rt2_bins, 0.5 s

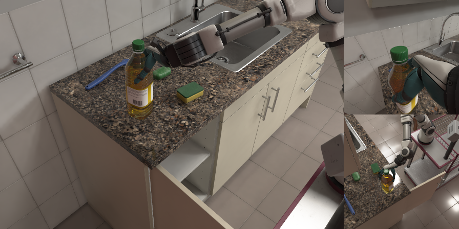R 927 217 1142, 45 49 -74, 74 -67 0, 79, tips 15 4 125, 21 97 125, 3 98 125, -14 93 121. Camera 271 755 1728, 50 -54 -68, -73 -68 0

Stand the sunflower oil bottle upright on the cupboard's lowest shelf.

0 31 139 128 128 128 122 86 128 128 127 127 128 127 128 128 128 128 128 128
